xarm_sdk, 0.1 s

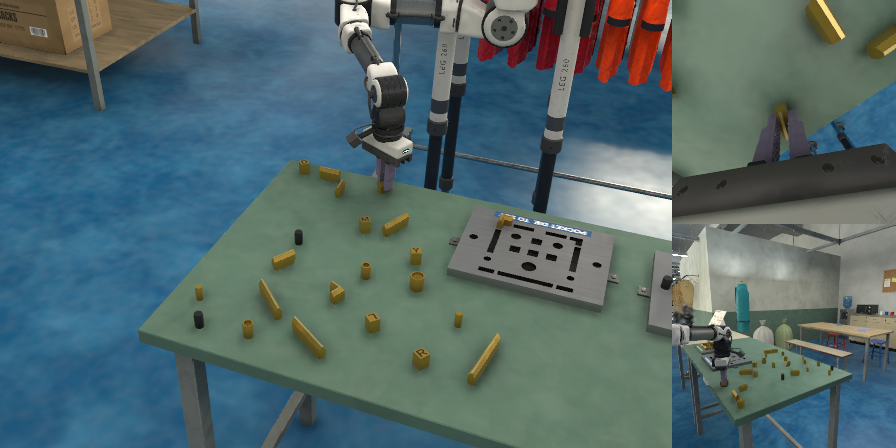R 614 -182 23, -1 0 -100, -51 -86 0, 11. Base. Camera 2035 154 927, -78 -25 -57, -31 95 1
arm.set_servo_cartesian([614.3, -181.9, 23.2, 179.8, 0.5, -30.8])
arm.set_gripper_position(86)
base.move(0.0, 0.0, 0.0)

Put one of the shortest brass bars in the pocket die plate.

arm.set_servo_cartesian([614.7, -181.8, 34.7, 179.8, 0.5, -31.1])
arm.set_gripper_position(4)
base.move(0.0, 0.1, 0.0)
